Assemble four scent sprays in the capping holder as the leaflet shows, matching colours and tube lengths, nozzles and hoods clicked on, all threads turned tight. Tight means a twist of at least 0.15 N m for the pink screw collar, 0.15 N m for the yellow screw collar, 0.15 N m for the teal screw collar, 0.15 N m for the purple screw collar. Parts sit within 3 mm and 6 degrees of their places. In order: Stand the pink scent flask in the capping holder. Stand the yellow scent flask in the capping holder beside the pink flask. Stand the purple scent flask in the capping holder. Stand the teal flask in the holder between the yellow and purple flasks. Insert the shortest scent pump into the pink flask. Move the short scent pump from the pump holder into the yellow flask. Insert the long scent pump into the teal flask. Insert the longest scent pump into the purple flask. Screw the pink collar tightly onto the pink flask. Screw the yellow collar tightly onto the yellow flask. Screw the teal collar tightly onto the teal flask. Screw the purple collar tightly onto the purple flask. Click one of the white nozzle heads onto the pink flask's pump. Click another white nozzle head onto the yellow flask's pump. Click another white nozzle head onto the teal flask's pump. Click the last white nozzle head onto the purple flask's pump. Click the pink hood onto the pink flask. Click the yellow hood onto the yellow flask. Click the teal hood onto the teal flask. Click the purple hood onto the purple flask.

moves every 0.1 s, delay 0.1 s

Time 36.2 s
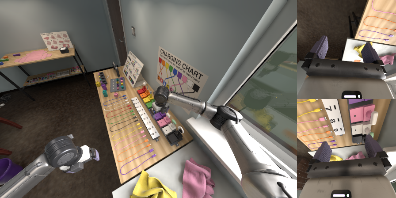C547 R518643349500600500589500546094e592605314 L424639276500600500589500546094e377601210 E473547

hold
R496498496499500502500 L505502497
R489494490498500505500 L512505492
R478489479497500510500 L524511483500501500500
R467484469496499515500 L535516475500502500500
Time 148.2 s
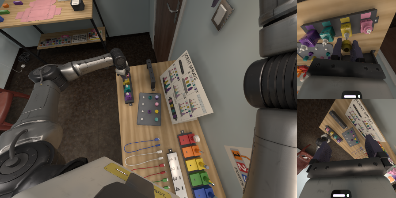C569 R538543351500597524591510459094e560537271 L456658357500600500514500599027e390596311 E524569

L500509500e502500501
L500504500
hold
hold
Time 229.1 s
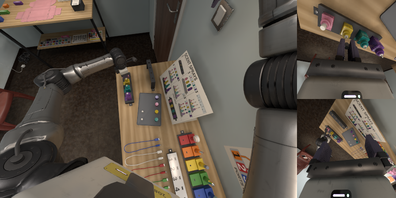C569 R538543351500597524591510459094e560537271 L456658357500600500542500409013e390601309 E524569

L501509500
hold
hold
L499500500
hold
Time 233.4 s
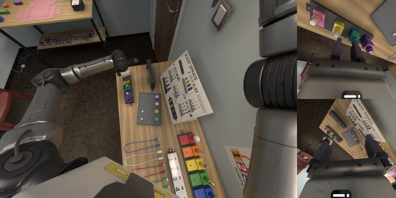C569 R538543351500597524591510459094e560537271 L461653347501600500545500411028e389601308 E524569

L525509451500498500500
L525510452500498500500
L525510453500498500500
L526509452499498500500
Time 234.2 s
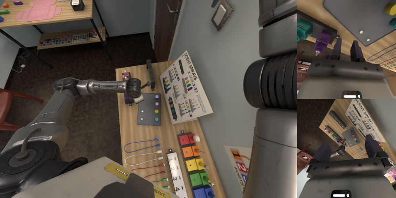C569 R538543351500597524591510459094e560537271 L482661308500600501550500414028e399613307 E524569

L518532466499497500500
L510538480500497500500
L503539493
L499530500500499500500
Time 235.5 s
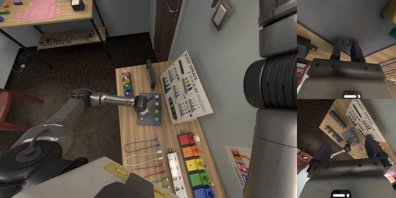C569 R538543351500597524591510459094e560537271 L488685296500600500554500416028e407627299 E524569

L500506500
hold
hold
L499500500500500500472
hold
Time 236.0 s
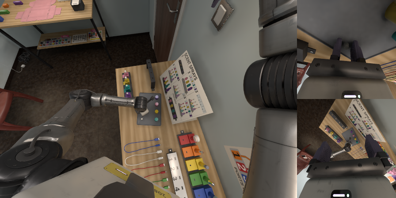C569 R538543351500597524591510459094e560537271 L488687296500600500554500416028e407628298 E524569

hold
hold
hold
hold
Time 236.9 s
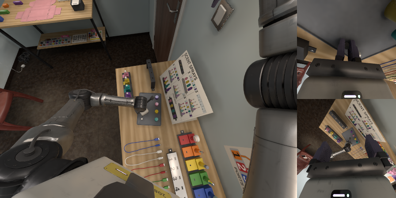C569 R538543351500597524591510459094e560537271 L488684296500600500554500416013e407628299 E524569

L500453502500496500500e498484513
L495449509500494500500
L488453518500494500500
L480462529500494500500
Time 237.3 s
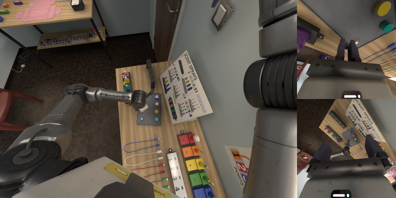C569 R538543351500597524591510459094e560537271 L487668297500600500558500419013e405622303 E524569

L475470537500495501500
L472478542500495500500
L471482544500496500500
L470485545500496500500
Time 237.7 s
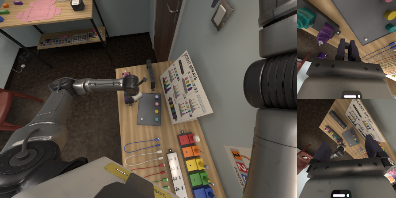C569 R538543351500597524591510459094e560537271 L476654313500600500565500424013e396612306 E524569

L470486545500496500500
L470489545500495500500
L471493544500495500500
L478509532500495500500
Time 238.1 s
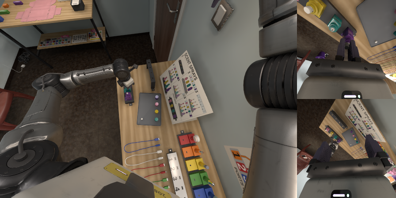C569 R538543351500597524591510459094e560537271 L464649332500600499569499428013e387604306 E524569

L487524519501495500500
L495527507501496501500
L499519501
L500509500
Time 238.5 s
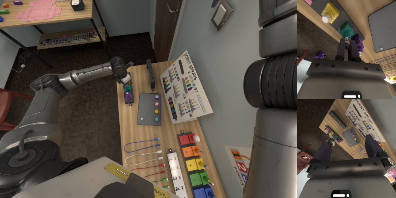C569 R538543351500597524591510459094e560537271 L459656339500600500573500432013e385604304 E524569

L500504500
hold
hold
hold
L500501500
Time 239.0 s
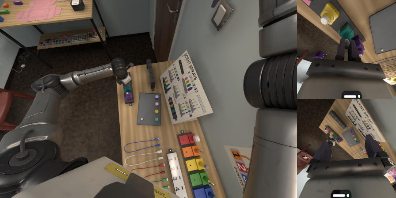C569 R538543351500597524591510459094e560537271 L459658339500600500574500432013e386605304 E524569

L500503500
L500504500
L500503500
L500502500
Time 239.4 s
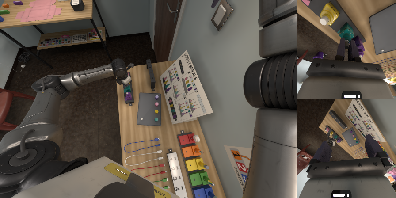C569 R538543351500597524591510459094e560537271 L459659339500600500574500432013e386605304 E524569

L500502500
hold
hold
hold
L500503500
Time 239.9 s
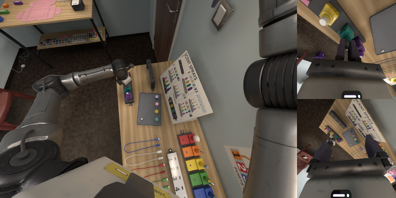C569 R538543351500597524591510459094e560537271 L459660339500600500574500432013e386606304 E524569

L500507500
L500510500
L500513499
L500513499
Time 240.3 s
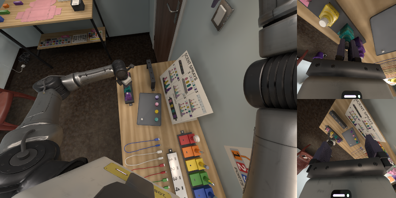C569 R538543351500597524591510459094e561537271 L459661340500600500574500432013e386606304 E524569

hold
L499502498
L499498498e498495502
L500497499
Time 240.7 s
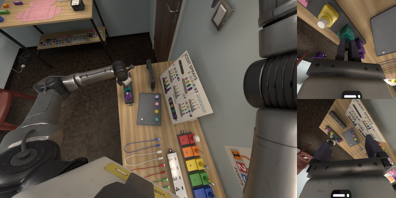C569 R538543351500597524591510459094e560537271 L459662339500600500574500432013e386607303 E524569

hold
L500498500
hold
hold
hold
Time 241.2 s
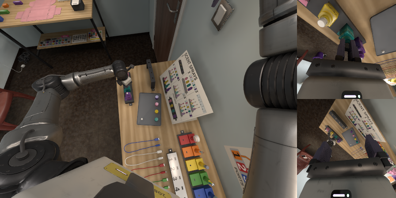C569 R538543351500597524591510459094e560537271 L459661339500600500574500432013e386605304 E524569

L500500500
L500501500500500500510
hold
hold
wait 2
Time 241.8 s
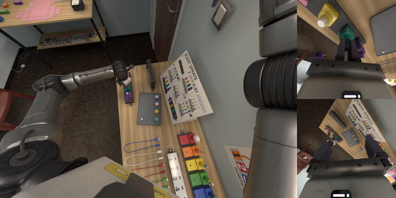C569 R538543351500597524591510459094e560537271 L459662339500600500574500432013e386606304 E524569

hold
hold
hold
L500490500500500500505
L501480498500501500500
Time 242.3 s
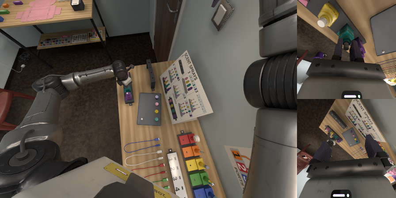C569 R538543351500597524591510459094e560537271 L459662339500600500574500432023e386605304 E524569

L505471489500503500500
L511472477499506500500
L519485463499506500500
L524501453500505500500
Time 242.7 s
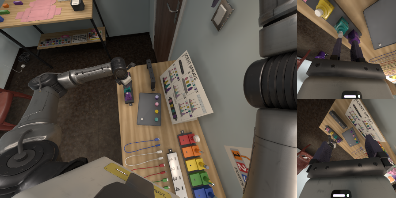C569 R538543351500597524591510459094e560537271 L461651335500600500571500429028e385603305 E524569

L526511447500504500500
L526513447499504500500
L525514448499505500500
L525514449500505499500
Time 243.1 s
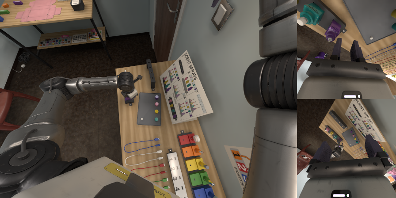C569 R538543351500597524591510459094e560537271 L472654312500600500565500424028e390609305 E524569

L525515449500504500500
L525517450500504500500
L524524453499505500500
L520532459499506500500
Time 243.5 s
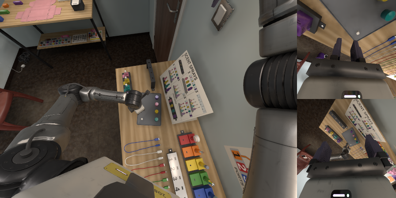C569 R538543351500597524591510459094e560537271 L483661291500600500560500420028e400620303 E524569

L512540474500505500500e514520488
L505543489500505500500e504513490
L500535499
L499522501
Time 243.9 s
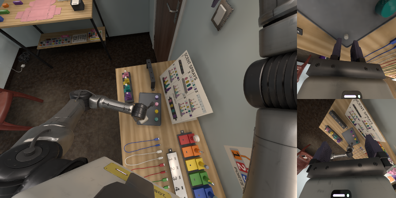C569 R538543351500597524591510459094e560537271 L487678281500600500554500416028e407629298 E524569

L500510501
L500504500
hold
L500500500
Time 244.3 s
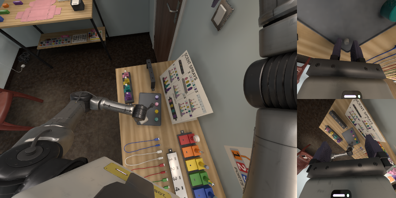C569 R538543351500597524591510459094e560537271 L487682281500600500554500416028e407630297 E524569

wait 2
L500505500
L499510500
L499512499
L500510500
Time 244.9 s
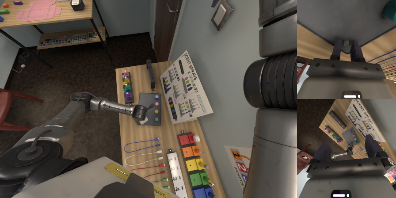C569 R538543351500597524591510459094e560537271 L487684281500600500554500416028e407631296 E524569

hold
L500502500
hold
L500500500500500500472
L500500500
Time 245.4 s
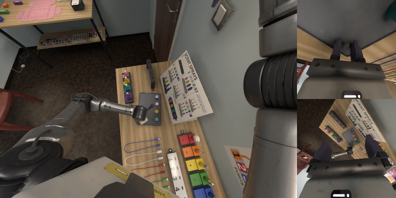C569 R538543351500597524591510459094e560537271 L487686281500600500554500416028e407632295 E524569

hold
hold
hold
hold
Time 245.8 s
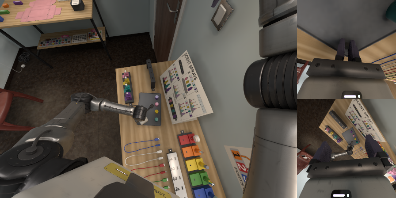C569 R538543351500597524591510459094e560537271 L487686281500600500554500416013e407632295 E524569

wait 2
L500492500
L499482502500499500500
L494472511500496500500
L487467522500494500500
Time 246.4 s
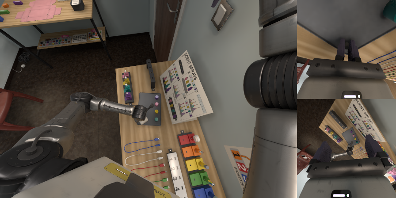C569 R538543351500597524591510459094e560537271 L487684281500600500554500416013e406631296 E524569

L481466530500494500500
L478468535500495500500
L477470537500495500500
L477470538500494500500
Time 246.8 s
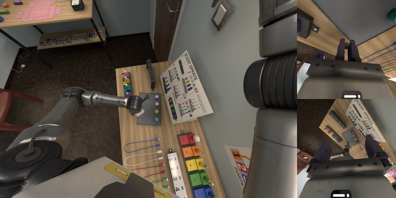C569 R538543351500597524591510459094e560537271 L481671291500600500560500420013e398622300 E524569

L477470538500494500500e477470508
L476471539500494500500
L476472539500495500500
L477475537500495500500
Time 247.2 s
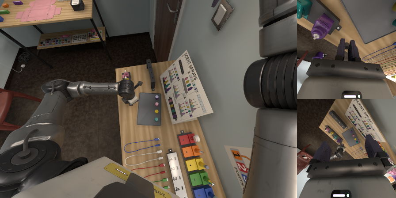C569 R538543351500597524591510459094e560537271 L470657309501600500567499426013e389610303 E524569

L482487530500494500500
L487500521500493500500
L494509510
L498511503
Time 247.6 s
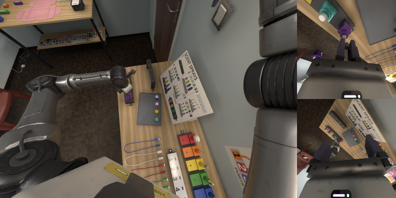C569 R538543351500597524591510459094e560537271 L463651320501600499572499431013e383603303 E524569

L500508500
L500504500
hold
hold
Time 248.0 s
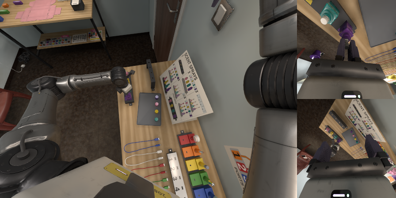C569 R538543351500597524591510459094e560537271 L462654322501600500574499433013e383604302 E524569

hold
L500501500
L500502500501499501500
L500503500
L501504500500500500500
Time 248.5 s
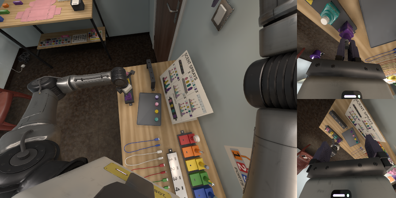C569 R538543351500597524591510459094e560537271 L462655322500600500575500433013e383604302 E524569

L500503500
L500502500
hold
L500501500
hold
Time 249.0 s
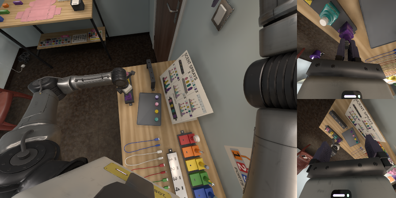C569 R538543351500597524591510459094e560537271 L462656322500600500574500433013e383605302 E524569

hold
L500503500
L500507500
L500510500
L500512499
